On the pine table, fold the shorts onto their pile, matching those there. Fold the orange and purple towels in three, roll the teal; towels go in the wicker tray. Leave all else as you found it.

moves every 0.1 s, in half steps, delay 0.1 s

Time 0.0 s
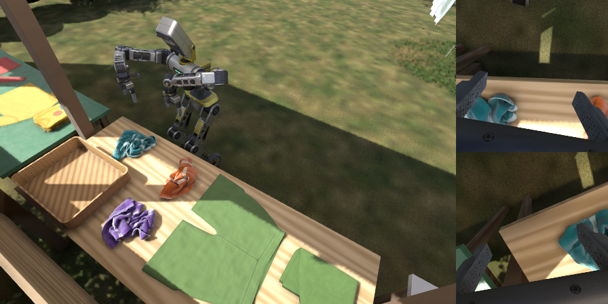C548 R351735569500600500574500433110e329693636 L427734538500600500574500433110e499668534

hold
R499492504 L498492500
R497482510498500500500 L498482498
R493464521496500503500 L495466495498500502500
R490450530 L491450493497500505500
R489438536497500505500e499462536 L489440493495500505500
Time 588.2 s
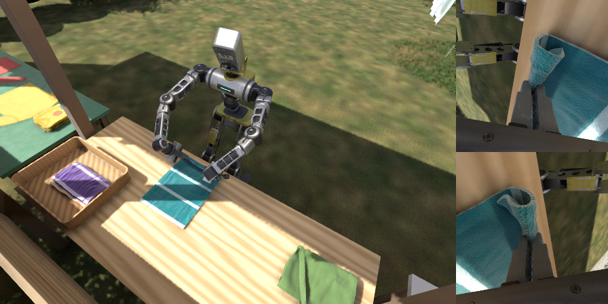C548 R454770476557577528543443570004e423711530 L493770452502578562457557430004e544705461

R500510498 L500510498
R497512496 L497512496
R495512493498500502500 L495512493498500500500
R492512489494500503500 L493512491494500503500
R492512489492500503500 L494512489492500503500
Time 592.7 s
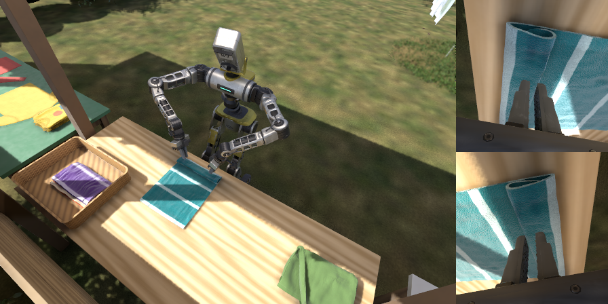C548 R452767473518592465551521583007e403695549 L492766449463593499449479416008e578687460

R513504524474498516500 L513506524474500516500
R513506522474500516500 L513506524474500516500
R513508522474500516497 L513508522474500516497
R513512520474500516500 L513514520474500516500
R511518519476500515500 L513518518476500513500
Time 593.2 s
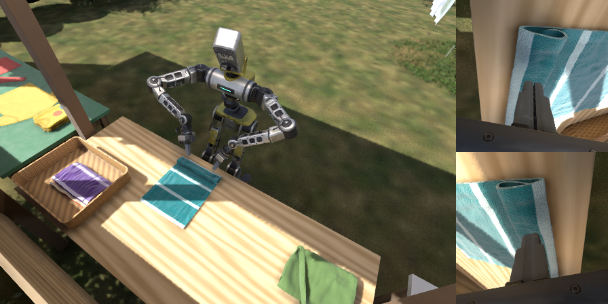C548 R456768479507584446546545576000e401697553 L495768455451585479454455424000e586689462

R510522517478500513500 L510520517478500513500
R510524515479500511500 L508522513480500513500
R508520513483500510500 L508520511483502510500
R505514509489500508500e504522501 L505514507487502508500
R503508504494500503500e504506497 L503508504
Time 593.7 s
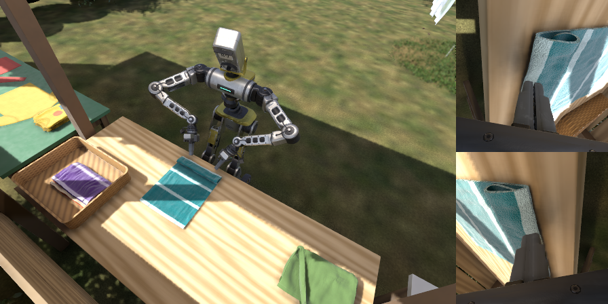C548 R458773483498573432541563567000e401708556 L498773459442574465459437434000e593700465

Re502500498
hold
hold
R497498496504500499510 L497500496504500497510
R495498491508500497532 L495498491507498493532
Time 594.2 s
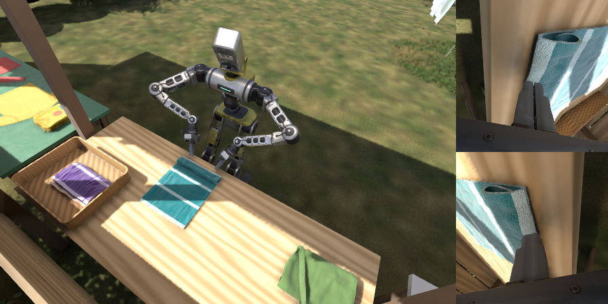C548 R458774483498572431540564566000e401709556 L498774459442573464460436435000e593702465

R490498483515500492500 L490498483513498490500
R487498480519500489527 L487500480518500487526
R487500478523502489500 L487502478522500485500e461454481
R487502478524502487514 L487500478522500485515
R487504480524500487500e503482490 L487502480522498485500e460468487
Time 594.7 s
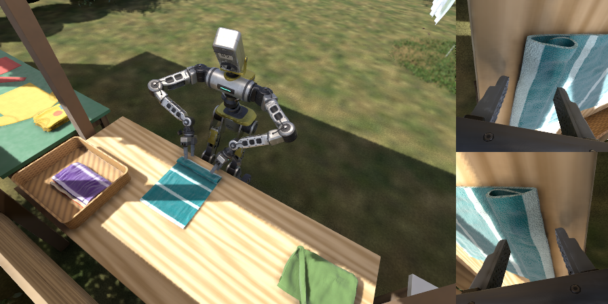C548 R456774479504582444545549574072e402703553 L495774454450583476454451426072e587695462

R489508481523500489505e509476481 L489508481522498485504e462486491
R492516485521502489500 L490516485520498485500e469500492
R492522485519502491500 L492522487516500488500e465502493
R493522491515500494500 L495524493513500490500
R497516494509500495500 L495516493507500495500
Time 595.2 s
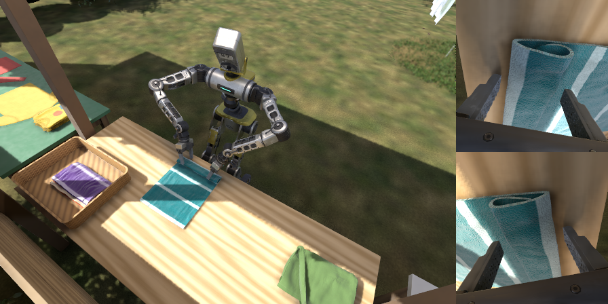C548 R453778474512591460550529582078e404698548 L492778450462592491450471419077e576691460

R500510498 L498510498504500497500
R500504500500500500503 L500502498502500500503
R500502500500500500500 L500502500
hold
hold
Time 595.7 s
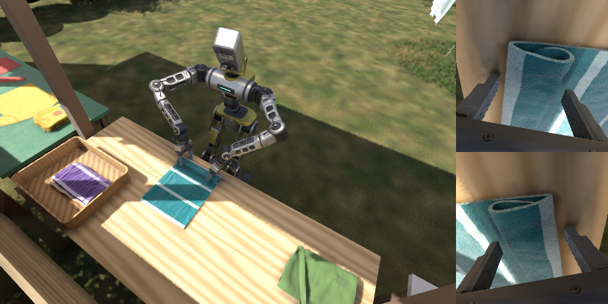C548 R453779473514592463550526582080e405699546 L492779449463593494449474418080e574692459

hold
R500502500 L500502498
R498504498 L497504496500498498500
R495504495502500502500 L497504494
R493506491 L495504491500500498500
R492504487502502502500 L492504487500500498500
R490504485 L492504487
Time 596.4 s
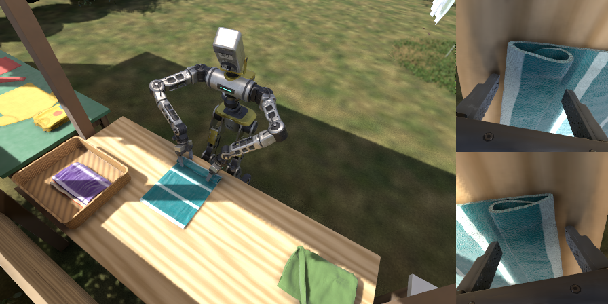C548 R452779473514593465550524583081e406699545 L491779448465594494449476417081e572692459

R492502485 L490502485
R492498485 L492498485
R492496487 L492496489
R495494491500500500500 L495494491500500500500
R495492493 L495492493
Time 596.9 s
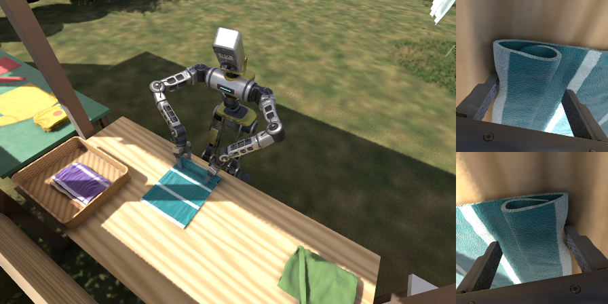C548 R450779470513593465551524583081e407699544 L489779446466594494449476417080e571692459

R495490493502500500500 L495490493
R495490493 L495490493502500498500
R497490492 L497490492
R497492492502500500500 L497492492
R497492492502500498500 L495492493502500500500
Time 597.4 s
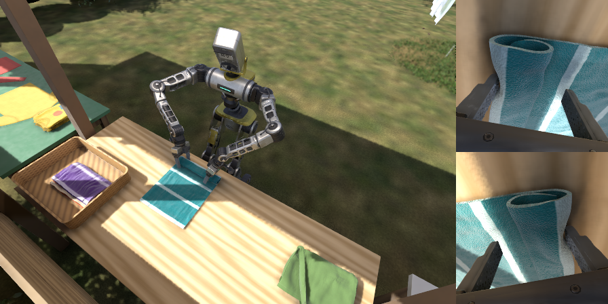C548 R449776468514593466551523583081e407698543 L488776443467594495449478417080e569692459

R495492493502500498500 L495492493
R495494495 L495494495
R497494496 L497496496
R497496496 L498496498
R498498498
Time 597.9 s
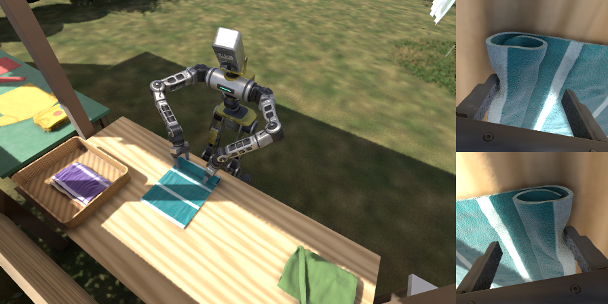C548 R448775466515593467551521583081e407698543 L487775442467594496449479417080e569692459

L500498498
hold
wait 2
R497498496 L498500498
R497498494 L497498494
R495496491 L495496491
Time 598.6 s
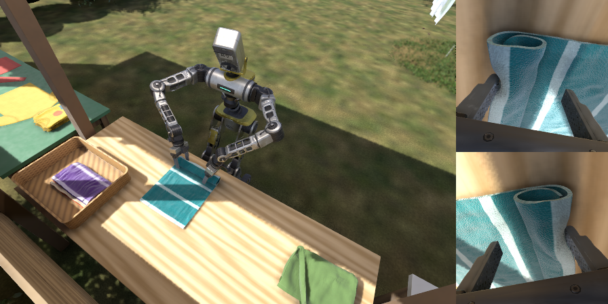C548 R447774466514593467551521583081e408698543 L487774441467594496449479417080e568692459

R492496487 L492496487
R490496483 L490498485
R490498483e507496491 L490498483
R489500481 L489500481
R489500481 L489500481
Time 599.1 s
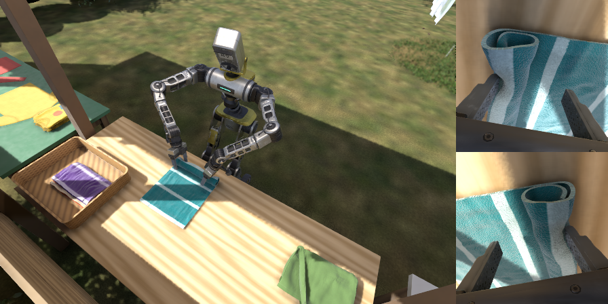C548 R445773462515593468551521583081e409698541 L485773438467594496449479417080e566693458

R490502483498500502500 L489500481498498500500
R487500482 L489500481
R489500481496500503500 L487500482496500503500
R489500481 L488502484
R490500483496500501500 L490500483496500503500e490498499
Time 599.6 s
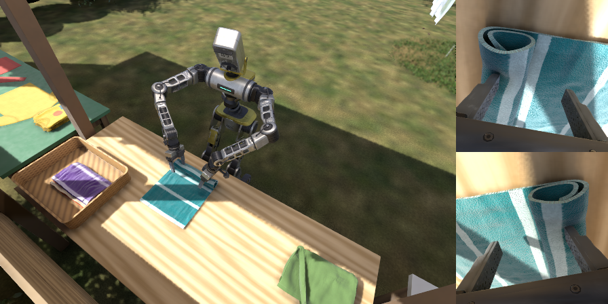C548 R443774457513593466551523583081e410699539 L482774433467594495449477417080e563694458

R490500485496500501500 L492500483496500503500
R492502489 L492500487
R495500491498500502500 L495502493498500500500
R497500494 L497500494
hold
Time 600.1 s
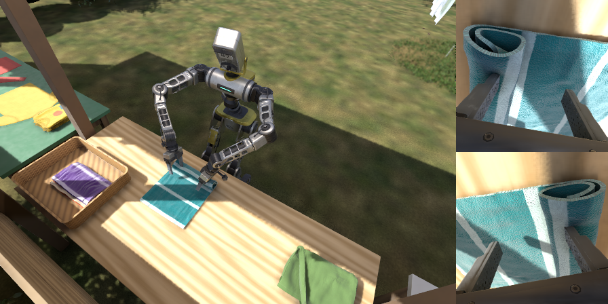C548 R440774454512592464550525583081e412700538 L480774430465593492449474418080e561694458

hold
hold
R499500496 L498500498
R497500492498500500500 L495500493498500502500
R492502489 L492502489
R490502485496500503500 L492502485496500503500
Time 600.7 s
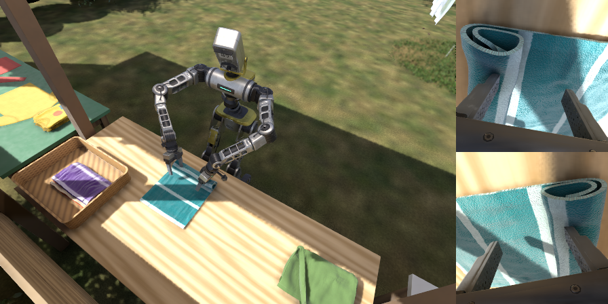C548 R440774452512592463550526582081e412700538 L479774428464593491450473418080e560695458

R489502481496500503500 L489502481496500503500
R487502480496500503500 L487502480494500503500
R487504482494500503500 L487504482
R490506483494500503500 L490504483496500503500
R492504487496500503500 L492504487496500503500
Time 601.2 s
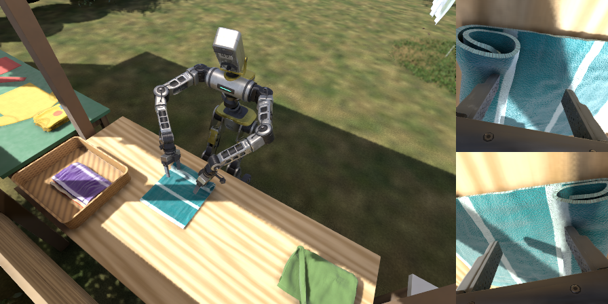C548 R437774448510591460550530581081e414702536 L476774424463592489450470419080e557697459

R495502491 L495504491
R497502494 L497502494498500500500
hold
hold
hold
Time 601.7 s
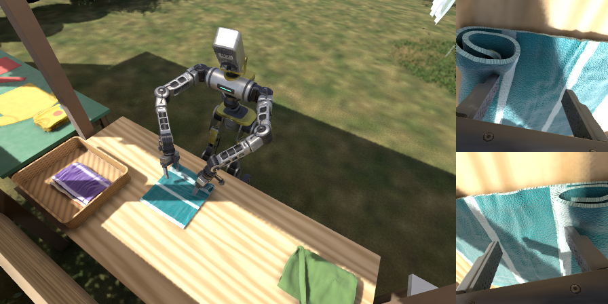C548 R436775446509591459549532581081e415703535 L475775422462591487451468419080e556698459

R498494498 L500494498
R497484496 L499484496
R500474498e498478498 L500474498
R502468502 L500468502
R508468515 L508468513
R514474526 L516474526
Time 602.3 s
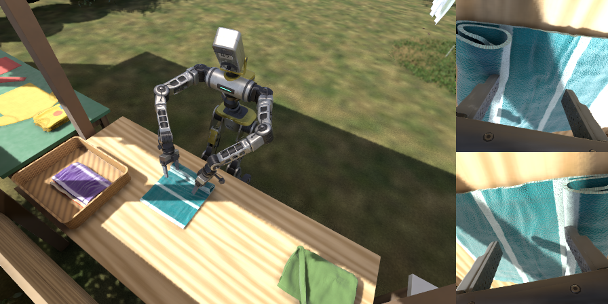C548 R436769446509591458549532581081e413698536 L475769422462591487451467419080e558694458

R519484536 L521486535e530472500
R523496537 L522496539502500500500e526476500
R523504537502500500500 L524504539e524482501
R523510537504500497500 L523508537504500497500e522492501
R521514533 L521514531
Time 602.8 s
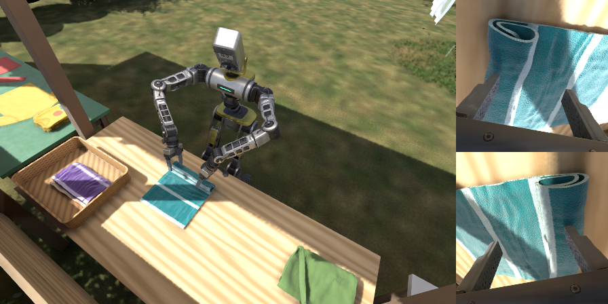C548 R441767456509591459549531581081e409694541 L481767431462592487451468419080e566689458

R516520528504500497500 L516520526
R513522518 L511522521502500500500
R508518513 L508518513
R503510508 L505510505502500498500
hold
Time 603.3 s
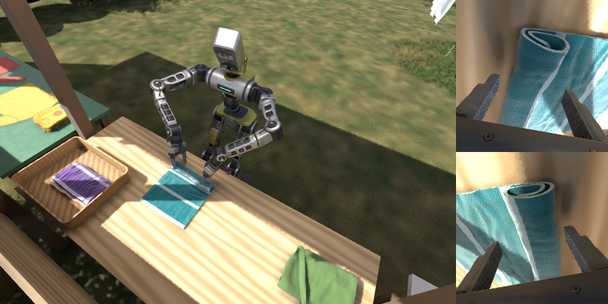C548 R445771461511591461550529582081e408696543 L484771437463592489450470418080e568690459

hold
hold
R500502498 L500504498
R499506496 L497508496
R497512494 L497512496
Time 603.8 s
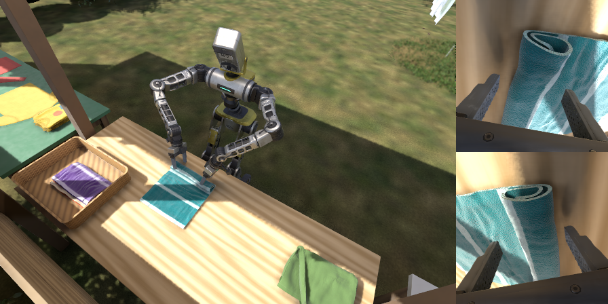C548 R445772461511591461550529582081e408696542 L484772437464593489450471418080e567691458

R495514495 L497514494
R497518494 L497516494
R497520494 L495518495
R497520496 L497520496
R497520496 L497520496
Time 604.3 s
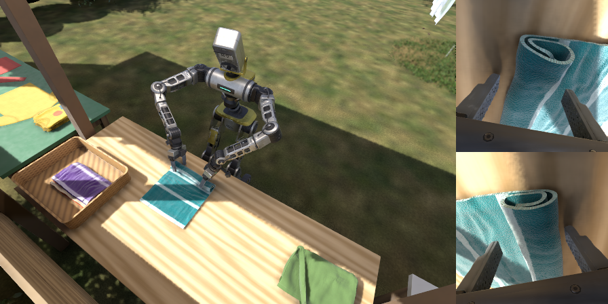C548 R444776460511591461550529582081e409699541 L483776436464593489450471418080e566693458

R497514492 L497514492
R494506489 L492506489
R490498485 L490498485
R490494485 L490494485
R492490485 L492488487498500502500
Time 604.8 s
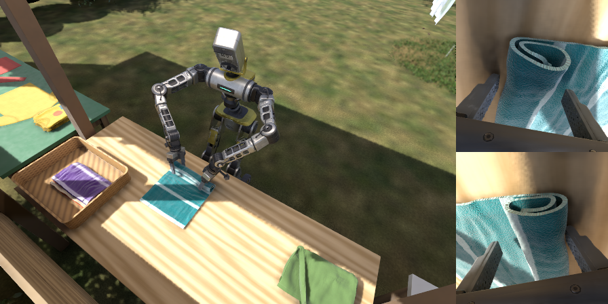C548 R442778457511592461550529582081e410701540 L481778432464593489450471418080e563695458

R494486487498500500500e505490491 L492486487
R492484487 L492484487e492490499
R492484487 L492484487
R492486487498500502500 L492484487
R492486487 L492488487
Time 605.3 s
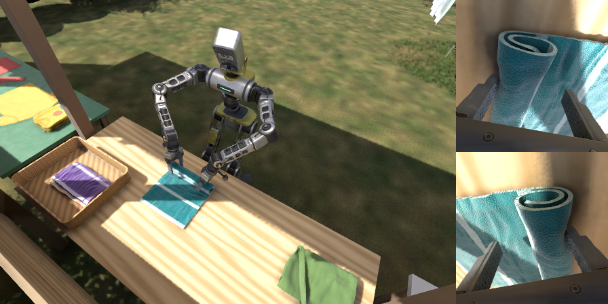C548 R440775454510591460550530581081e411699539 L480774429463592489450470419080e562694458

R492488485 L492490485498500500500
R490492483 L490492485
R490496483 L490494483
R490496483498500500500 L490498483
R490498483 L490498483498500500500
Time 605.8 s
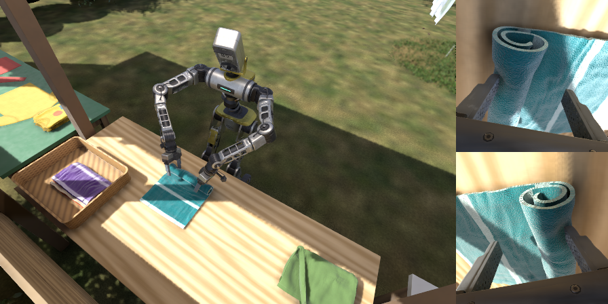C548 R438772450510591460550531581081e412699537 L477772425463592488450469419080e560694458

R490500483 L490498483
R490500483 L489500481498500502500
R489500481498500502500 L489502481
R489500481 L490500483
R490500483 L490498483
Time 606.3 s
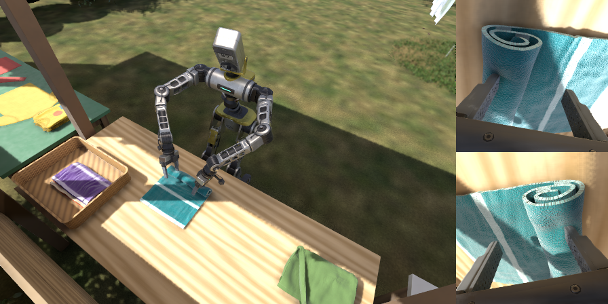C548 R435772444509591458549532581081e415701535 L474772420462591487451468419080e555697459

R490500483 L490500483498500500500
R490502483498500500500 L490502483
R490502483 L489502481
R488502484 L489502481498500502500
R490502483 L490502483
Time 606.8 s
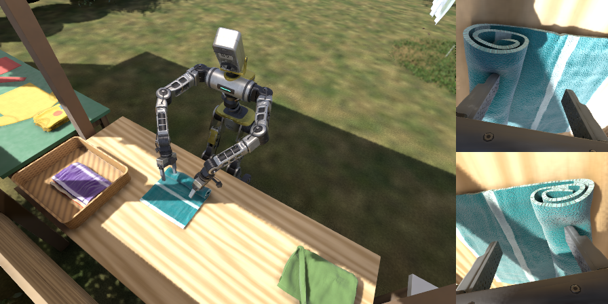C548 R432772440509590458549533581081e418703532 L471772416461591486451467420080e551700460

R492502485 L492502485
R492502487498500502500 L492502489
R495502491 L495502491
hold
hold
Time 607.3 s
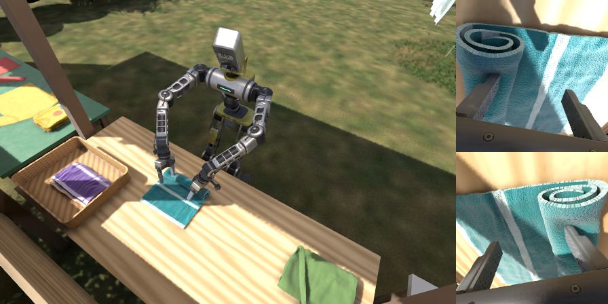C548 R430773437508590457549534580081e421705530 L470773413461591486451466420080e548701460

R498500498
hold
hold
R500494500 L500492498
R500484500 L500484498
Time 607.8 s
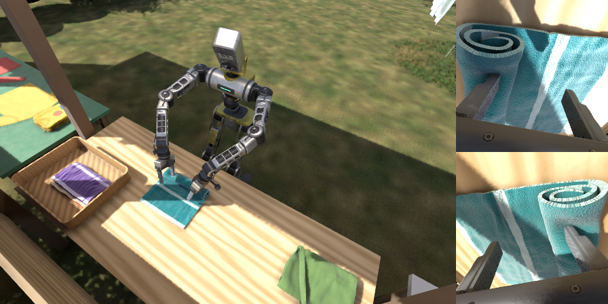C548 R430773437508590457549534580081e421705530 L470773413461591486451466420080e548701460

R501474504 L503476504e510478497
R506472511 L506472511e518468496
R513478522e478472515 L513476522e531468494
R521488531 L521488531
R523498537 L523498537
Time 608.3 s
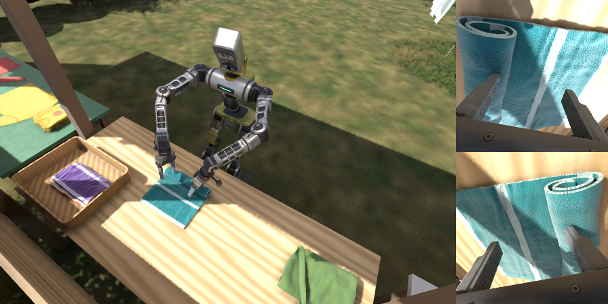C548 R433766441508590457549534580081e416699534 L472766417461591485451466420080e554694459

R523506537 L521506537
R521512531 L519510534
R516518528 L516518528500500500500
R513518520 L513520518
R508516513 L508516513
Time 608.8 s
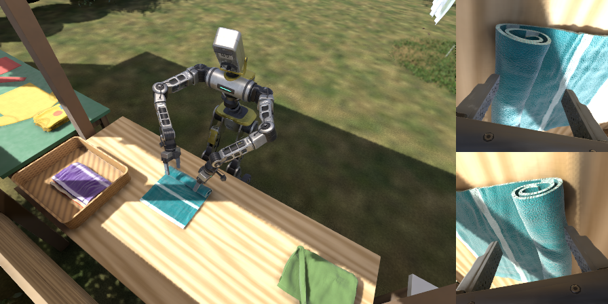C548 R438770449508590457549534580081e412698538 L477770425460591485451466420080e561693458

hold
R500504502 L502504502
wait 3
R500500502 L500500502 B501500500
R503500504 L501500506 B502500500
R505500505 L503500508 B504500500
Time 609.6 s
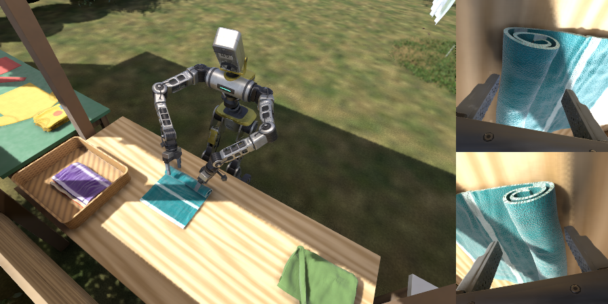C548 R438771450508590457549534580081e411698538 L477771426461591485451466420080e561693458

R505500509 L505500509 B506500500
R506500513e495492505 L508500511 B507500500
R508500515e495490505 L508500513 B508500500
R510500517e495490505 L510500517 B510500500
R511500519 L511500519e510488501 B512500500
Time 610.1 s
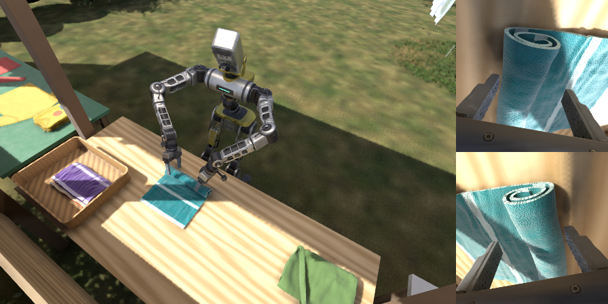C548 R438771450508590457549534580081e409697537 L478771426461591485451466420080e562692456

R511500521 L511500521 B513500500
R513500524 L513498524 B513500500
R514500526 L516500526 B514500499
R516500526 L516502526 B515500499
R516502526 L514502526 B516500500
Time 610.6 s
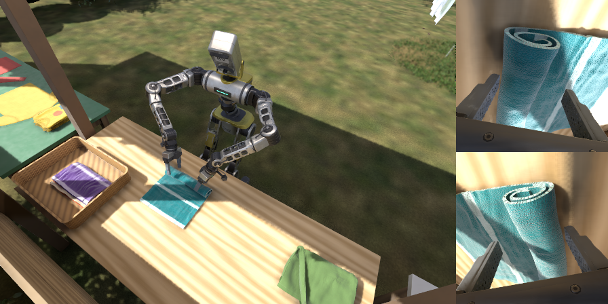C548 R438771450508590457549534580081e403695534 L478771426461591485451466420080e562690450

R516502528 L516500528 B516500500
R516500528 L516500530 B517500500
R518500528 L518500530 B517500500
R516500528 L516500528e512488502 B517500500
R516500530 L516500528 B517500500
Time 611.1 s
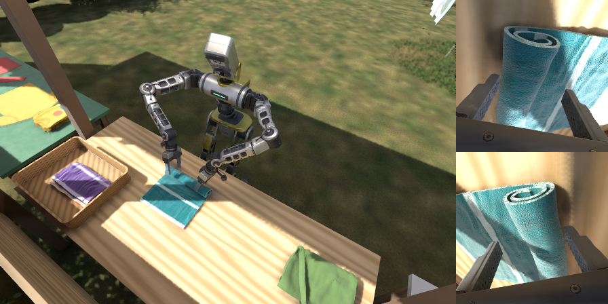C548 R438771450508590457549534580081e395694528 L477771426461591485451466420080e563688441

R516500530 L516500528 B516500500
R516502528 L516502526 B516500500
R516500526 L516500526 B515500500
R513500524 L513500524 B514500500
R513500522 L513500522 B513500500
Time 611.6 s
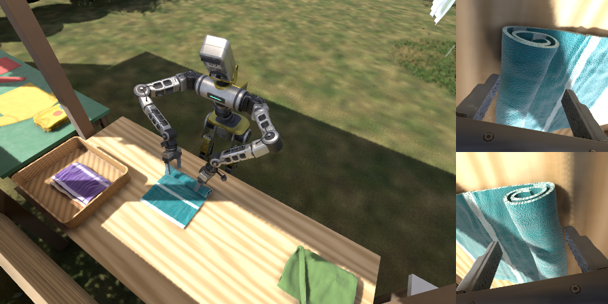C548 R438771450508590457549534580081e389694523 L477771426461591485451466420080e563687435

R513500520 L513500520 B512500499
R511500519 L511500519 B511500499
R508500517 L508500517 B510500500
R508500515 L508500515 B509500500
R508502511 L508500513 B507500500
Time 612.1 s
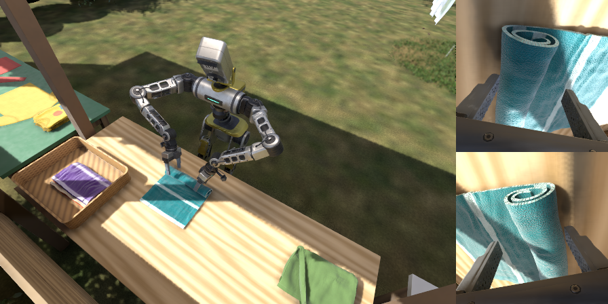C548 R438771450508590457549534580081e385694520 L477771426461591485451466420080e562687430

R505500509 L505500509 B505500500
R503500508 L503500508 B504500500
hold
hold
L502500500
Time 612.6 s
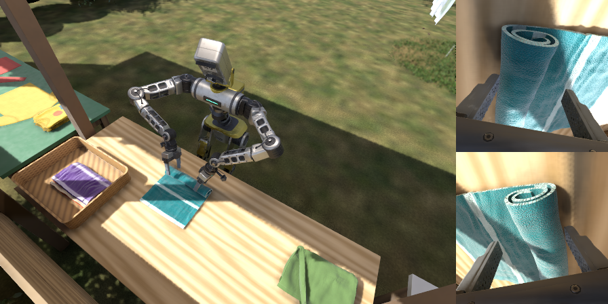C548 R437771450508590457549534580081e384694519 L477771426461591486451466420080e562687429

R502498500
hold
hold
hold
R500504500 L500504500
R500508500500500500503 L500508500500500500503
